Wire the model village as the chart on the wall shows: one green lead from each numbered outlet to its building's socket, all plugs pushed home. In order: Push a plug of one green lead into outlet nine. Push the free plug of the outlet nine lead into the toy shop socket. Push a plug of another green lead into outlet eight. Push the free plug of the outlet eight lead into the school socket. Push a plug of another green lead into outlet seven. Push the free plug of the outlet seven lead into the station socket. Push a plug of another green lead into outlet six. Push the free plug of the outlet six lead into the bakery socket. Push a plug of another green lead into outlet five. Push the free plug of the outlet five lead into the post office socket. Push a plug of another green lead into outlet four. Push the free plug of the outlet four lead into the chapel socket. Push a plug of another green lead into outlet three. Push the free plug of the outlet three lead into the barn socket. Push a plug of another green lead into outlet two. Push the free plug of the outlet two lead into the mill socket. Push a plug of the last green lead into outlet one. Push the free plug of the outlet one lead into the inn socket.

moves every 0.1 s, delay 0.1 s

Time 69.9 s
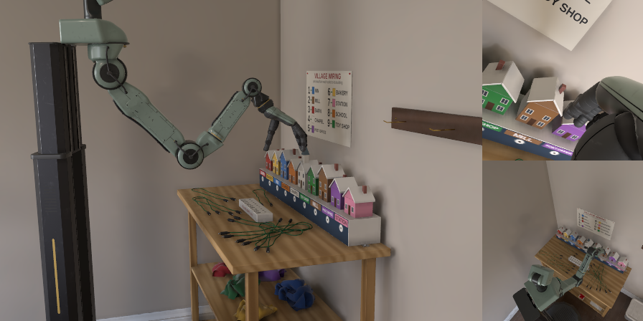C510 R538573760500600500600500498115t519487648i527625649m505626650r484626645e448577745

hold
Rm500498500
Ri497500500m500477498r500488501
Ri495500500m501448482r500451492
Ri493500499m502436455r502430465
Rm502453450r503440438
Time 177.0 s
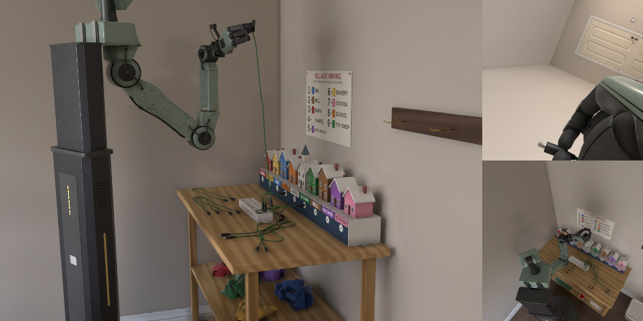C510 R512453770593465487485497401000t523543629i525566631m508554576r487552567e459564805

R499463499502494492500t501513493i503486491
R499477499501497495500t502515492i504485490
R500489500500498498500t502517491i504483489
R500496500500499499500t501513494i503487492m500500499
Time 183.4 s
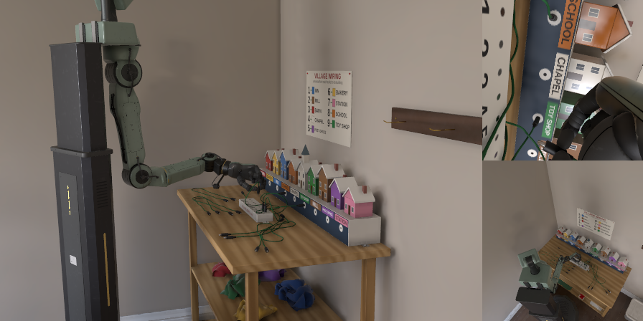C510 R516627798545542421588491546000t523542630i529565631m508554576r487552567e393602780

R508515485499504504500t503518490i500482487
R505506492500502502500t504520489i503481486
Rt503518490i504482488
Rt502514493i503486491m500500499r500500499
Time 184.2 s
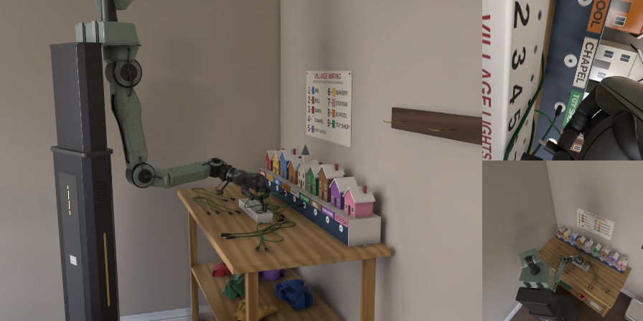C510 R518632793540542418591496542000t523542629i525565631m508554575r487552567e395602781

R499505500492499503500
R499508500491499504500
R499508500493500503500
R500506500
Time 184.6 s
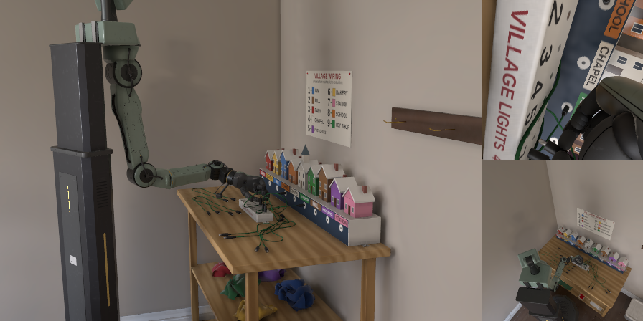C510 R518635793539534414590505543000t523542629i525565631m508554575r487552567e397602782

R501503500
R504501500500500500500
R508500499
R513500498
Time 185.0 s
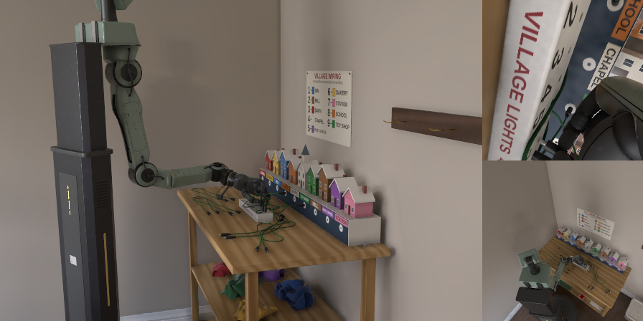C510 R520635793538534414590506543000t523542629i525565631m508554575r487552567e398601783

R516500498
R517500498
R513500498
R509500498
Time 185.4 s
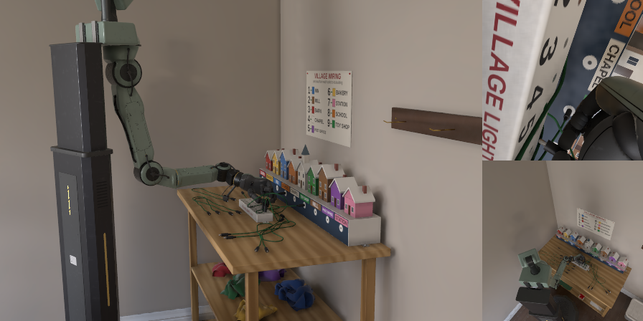C510 R526636792538534414590506542000t523542629i525565631m508554575r487552567e403600785

R505497499
R502494500
R497489501
R492486501
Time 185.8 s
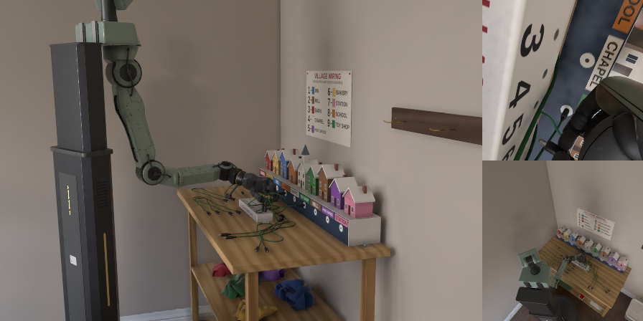C510 R527633792538534414590506543000t523542629i525565631m508554575r487552567e404600785

R487488502
R482495502
R482501502t501511495i502489493m500500501r500499501
R488502502
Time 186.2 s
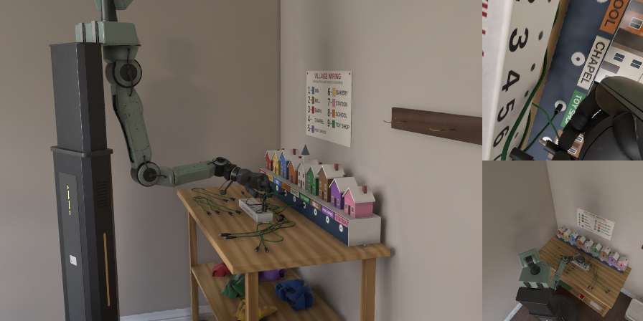C510 R520630793539534414590506543000t523542629i525565631m508554575r487552567e398601783

R494501501t501510496i502490494
hold
hold
hold
R499503501499500500500
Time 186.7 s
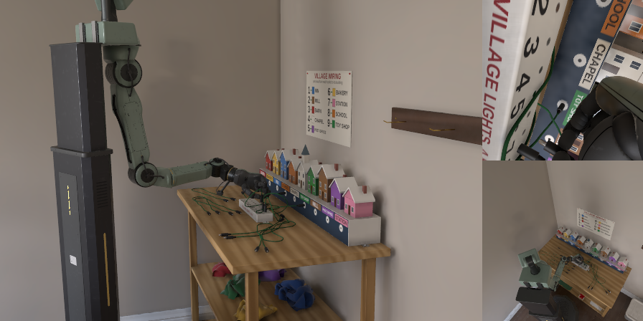C510 R519630793538534414590506543000t523542629i525565631m508554576r487551567e397601782

R498506502498500500500
R498509502498500499500
R499510501
R499508500
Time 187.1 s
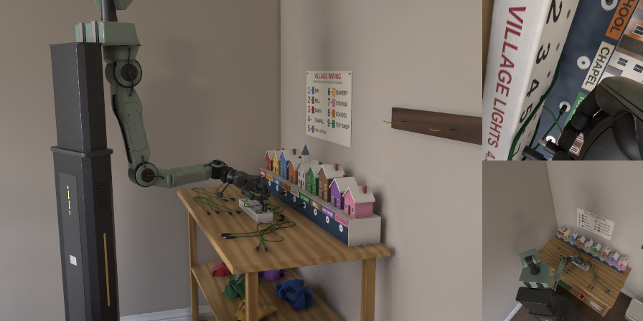C510 R518633793539531413590506542000t523542629i525565631m508554576r487551567e397601783

R500504500
R502502499
R505501498
R510500498
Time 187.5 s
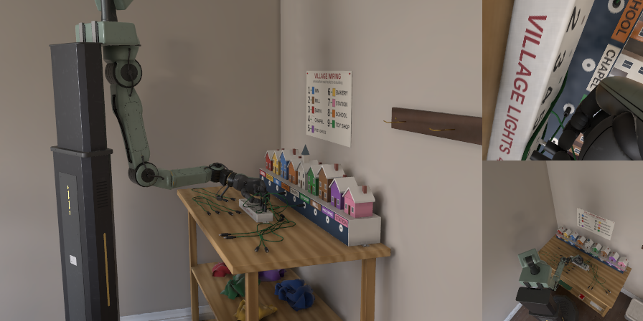C510 R519635793539531413590506542000t523542629i525565631m508554576r487551567e398601783

R514500497
R516500496
R515499497500500500500
R511500498
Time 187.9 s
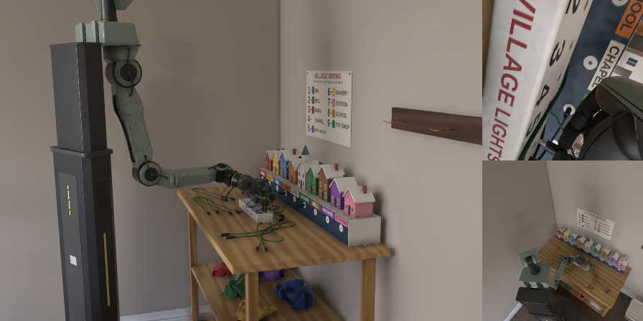C510 R525635792538531413590506542000t523542629i525565631m508554576r487551567e403600785

R507499498
R503496499
R500492500
R495487501
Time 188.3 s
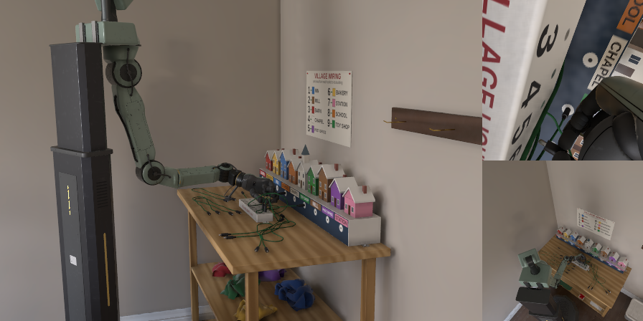C510 R528634791538531413590506542000t523542629i525565631m508554576r487551567e404600785

R489485503
R484491504
R482499504t501510495i502489493
R485502503t501513494i503487492
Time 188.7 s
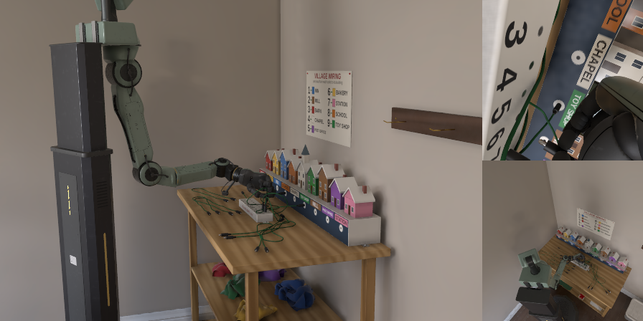C510 R522630792539532413590506543000t523542629i525565631m508554576r487551567e399601783

R491501502t501509496i502490494r500501500
R496501501
hold
hold
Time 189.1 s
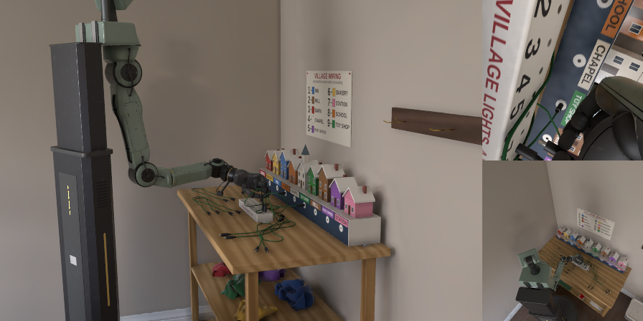C510 R519630793539531413590506542000t523542629i525565631m508554576r487552567e397601783

hold
R500502500
R500506500501501501500
R501508499502501501500
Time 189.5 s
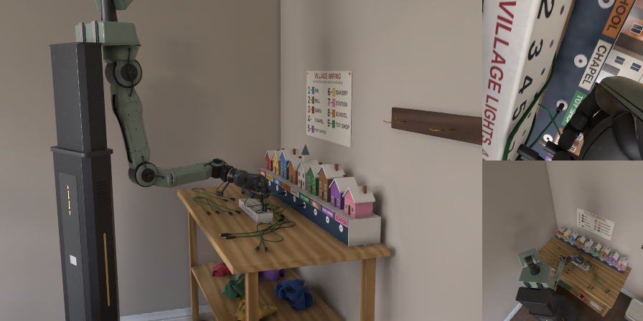C510 R519631793538532413591506542000t523542629i525565631m508554576r487552567e398601783

R501509499502500500500
R500508500
R499505500
R500504500
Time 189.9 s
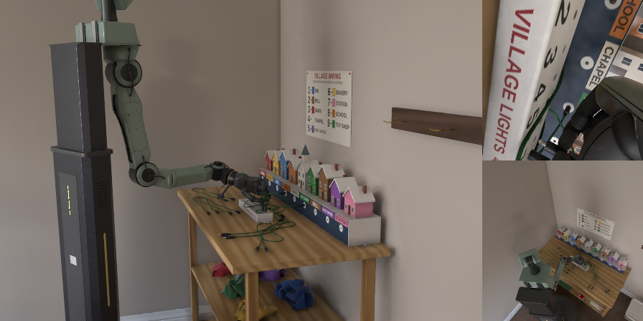C510 R519635793538534414591505542000t523542629i525565631m508554576r487552567e398601783

R500505500
R500504501
R499504502
Rt501511495i502489493
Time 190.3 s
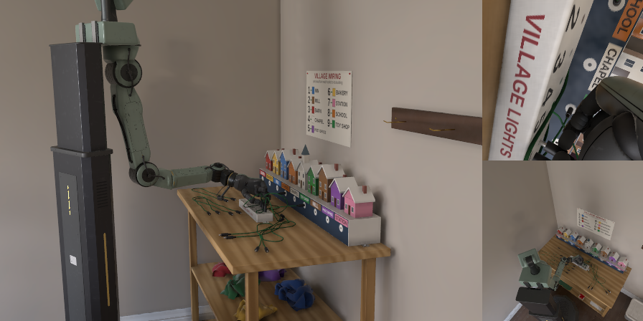C510 R519636793538533414591505542000t523542629i525565631m508554576r487552567e398601783

Rt502513494i503487491
Rt502514493i503485490
Rt503516492i504484489
Rt503519490i504481487
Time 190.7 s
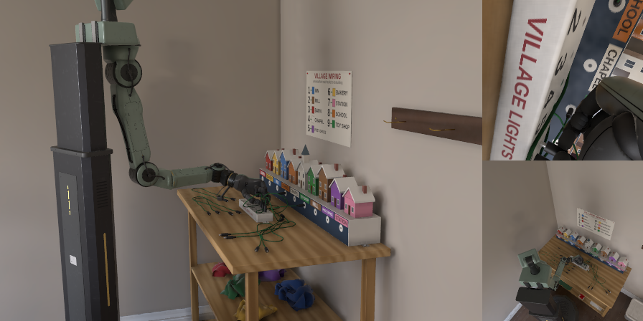C510 R519636793538533414591505542000t523542629i525565631m508554576r487552567e398601783

R499502500t503520489i504480486
R499503501
R498505501
R498507500
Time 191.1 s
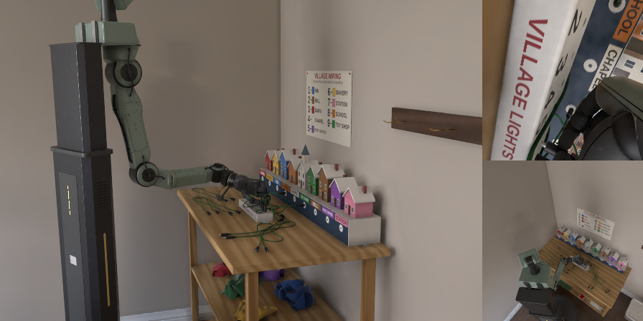C510 R519637794538533414591505542000t522542629i525566632m508554576r487552567e398601783

R498509500
R497511500
R497512499
R498513498
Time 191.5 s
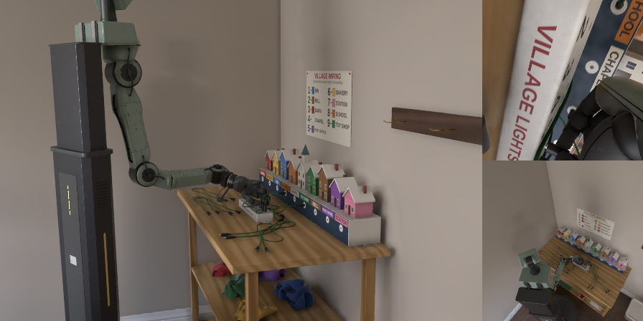C510 R518639794538533414591504542000t521543629i525566632m508554576r487552567e398601783

R498510499
Rt504520488i504481486
hold
hold
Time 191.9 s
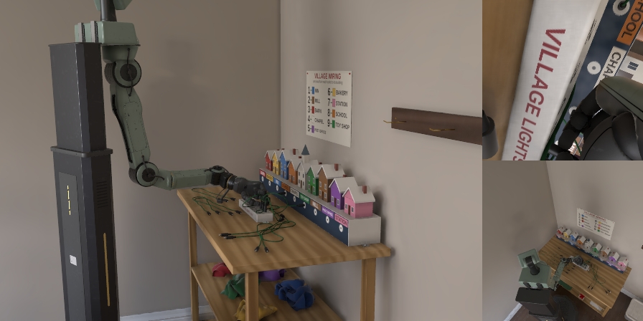C510 R518639794538533414591504542000t519543629i525566632m508554576r487552567e398601783

R498504499t504515492i503485490
R498500499t502505498i501494497
R499499499t500499500i500499500
Rt500499500i500501500
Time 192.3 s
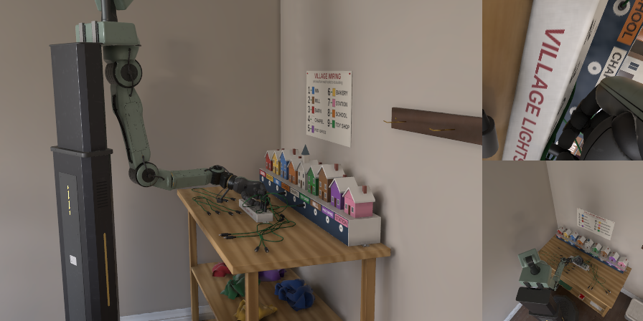C510 R518639794538534414591505542000t519543629i525567632m508554576r487552567e398601783

Rt500499500
R499500499t500499500i500501500
R499500502t500496500i500503500
R497498506t501493500i499508499m500499504r500498503
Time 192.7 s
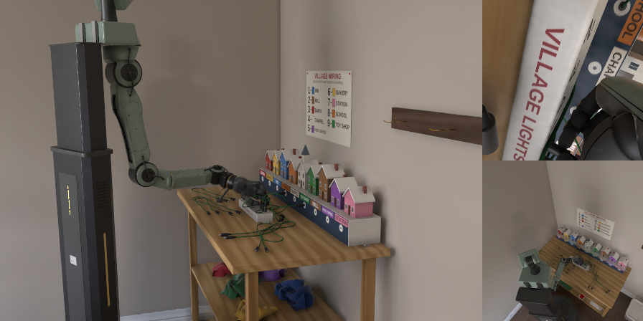C510 R518639794538534414591505542002t519541629i524569633m508554576r487552567e398601783

R493494515t502491502i499511498m500498508r500497507
R488489525501500501500t502495500i499507498m500498509r500497508
R486480536505501502500t502499499m500499508r500498508
R486473544511502503500m500500506
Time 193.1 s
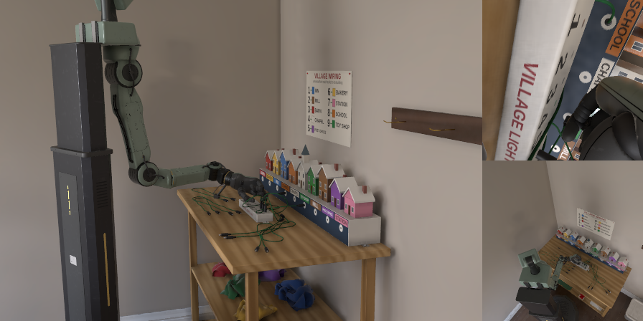C510 R513634805537537415591505542012t522534629i523578630m508552585r487549576e398601785

R487475549520504506500i500499500r500500503
R490481551527505508500t500501500r500500502
R493485549529505509500
R493488546530505509500m500500501
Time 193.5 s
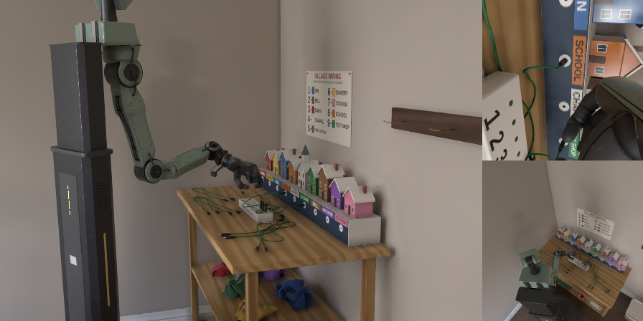C510 R508626827528568432593500537011t522535629i523578630m508552589r487548579e404599793

R494490543531505509500
R495491540531505510500
R495491538531505509500
R495492538531505509500
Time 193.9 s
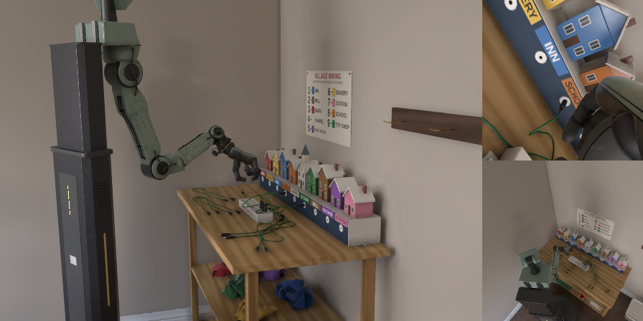C510 R505624847514594468596496529011t522535629i523578630m508552589r487548580e409597797

R495492539531505509500
R494493540531505509500
R493494543531505509500
R493494545530505509500
